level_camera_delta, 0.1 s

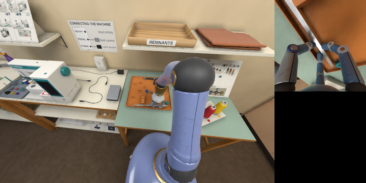R 147 650 405, 0 100 -1, 86 1 50, 21, tips 0 -21 147, 10 6 144, -19 11 146. Base. Camera 1469, 0 77 64, 100 0 0

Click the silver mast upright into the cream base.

R500497499500500500485t500505498i488493493m508503498 B500500500
